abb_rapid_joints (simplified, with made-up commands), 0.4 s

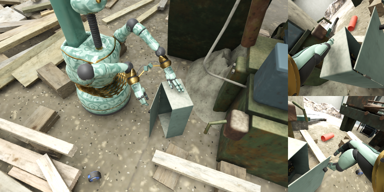R joints 150 30 46 123 83 80 -25, 427 -185 396, 48 11 -87, 37 -92 9, 17, tips 13 19 104, 13 59 105, 5 37 62. L joints 144 -15 13 82 35 -18 -39, 503 -7 362, 12 -7 -99, -86 49 -14, 25, tips 46 -87 62, 22 -121 82, 3 -129 86. Torso joints 4. Camera 618 -674 1131, -24 56 -80, 93 38 -1
T_ROB_R: MoveAbsJ [150.3,29.5,46.0,122.6,83.0,80.4,-25.0], v10, fine, tool0;
T_ROB_R: g_MoveTo 16.6;
T_ROB_R: Set_thumb [12.7,18.8,103.9];
T_ROB_R: Set_index [13.1,59.3,104.9];
T_ROB_R: Set_middle [5.4,36.7,61.9];
T_ROB_L: MoveAbsJ [144.4,-14.7,13.0,81.7,35.2,-18.3,-38.6], v10, fine, tool0;
T_ROB_L: g_MoveTo 24.9;
T_ROB_L: Set_thumb [46.3,-87.1,62.5];
T_ROB_L: Set_index [22.1,-120.7,81.5];
T_ROB_L: Set_middle [3.1,-128.7,86.1];
Set_torso [4.3];

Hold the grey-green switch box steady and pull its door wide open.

T_ROB_R: MoveAbsJ [144.1,26.0,46.0,109.7,81.7,75.3,-36.9], v150, fine, tool0;
T_ROB_R: g_MoveTo 17.1;
T_ROB_R: Set_thumb [12.9,18.4,104.0];
T_ROB_R: Set_index [13.0,59.7,104.9];
T_ROB_R: Set_middle [5.4,36.8,61.3];
T_ROB_L: MoveAbsJ [143.6,-13.4,15.4,85.4,35.2,-13.5,-40.4], v50, fine, tool0;
T_ROB_L: g_MoveTo 24.6;
T_ROB_L: Set_thumb [47.1,-87.4,62.5];
T_ROB_L: Set_index [22.0,-120.4,81.8];
T_ROB_L: Set_middle [3.1,-128.4,86.4];
